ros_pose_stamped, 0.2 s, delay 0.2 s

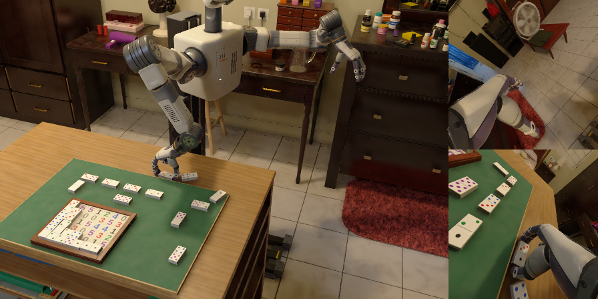R 200 -473 838, -1 0 -100, -98 -21 1, 65, tips 15 7 124, 24 87 125, 6 87 125, -10 40 66, -21 39 60. L 569 214 1110, 0 0 -100, -100 0 0, 96, tips 15 12 123, 21 -106 124, 4 -106 125, -13 -107 122, -28 -104 102. Base. Camera 1151 -1399 1814, -50 67 -55, 80 60 2
right_pose: {position: {x: 0.2002, y: -0.4732, z: 0.8376}, orientation: {x: 0.779, y: -0.627, z: -0.006, w: 0.003}}
right_gripper: {position: 0.0647}
right_thumb: {thumb_x: 0.0151, thumb_y: 0.0074, thumb_z: 0.1242}
right_index: {index_x: 0.0238, index_y: 0.0874, index_z: 0.1255}
right_middle: {middle_x: 0.0065, middle_y: 0.0868, middle_z: 0.1251}
right_ring: {ring_x: -0.0097, ring_y: 0.0404, ring_z: 0.0656}
right_little: {little_x: -0.0214, little_y: 0.0390, little_z: 0.0596}
left_pose: {position: {x: 0.5692, y: 0.2141, z: 1.1100}, orientation: {x: 0.707, y: -0.707, z: 0.000, w: 0.000}}
left_gripper: {position: 0.0960}
left_thumb: {thumb_x: 0.0150, thumb_y: 0.0120, thumb_z: 0.1231}
left_index: {index_x: 0.0211, index_y: -0.1056, index_z: 0.1242}
left_middle: {middle_x: 0.0040, middle_y: -0.1062, middle_z: 0.1253}
left_ring: {ring_x: -0.0126, ring_y: -0.1069, ring_z: 0.1215}
left_little: {little_x: -0.0282, little_y: -0.1044, little_z: 0.1022}
base: {forward: 0.0000, left: 0.0000, turn_left: 0.000}

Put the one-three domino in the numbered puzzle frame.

right_gripper: {position: 0.0427}
right_thumb: {thumb_x: 0.0152, thumb_y: 0.0094, thumb_z: 0.1242}
right_index: {index_x: 0.0238, index_y: 0.0791, index_z: 0.1255}
right_middle: {middle_x: 0.0065, middle_y: 0.0846, middle_z: 0.1252}
right_ring: {ring_x: -0.0097, ring_y: 0.0404, ring_z: 0.0652}
right_little: {little_x: -0.0207, little_y: 0.0391, little_z: 0.0591}
left_pose: {position: {x: 0.5693, y: 0.2141, z: 1.1100}, orientation: {x: 0.707, y: -0.707, z: 0.000, w: 0.000}}
